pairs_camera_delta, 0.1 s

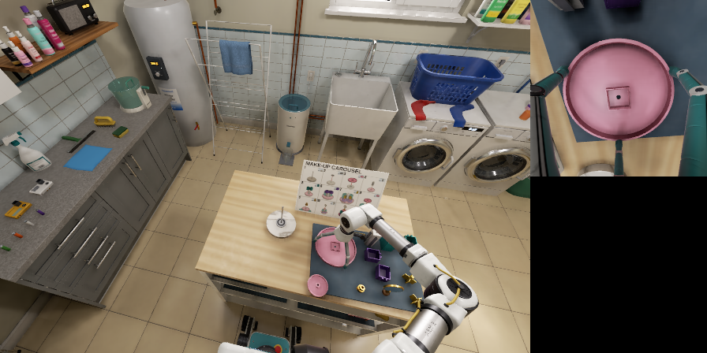R 353 353 1119, 1 63 78, -72 55 -43, 175, tips 0 -104 194, 89 52 194, -90 53 194. Base. Camera 1111, -1 -63 -78

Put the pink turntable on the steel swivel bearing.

position x=-1 y=-2 z=-3 rotation rx=-0.1 ry=-0.1 rz=+0.0 thumb thumb_x=+0 thumb_y=+33 thumb_z=+8 index index_x=-42 index_y=-25 index_z=+10 middle middle_x=+43 middle_y=-27 middle_z=+10
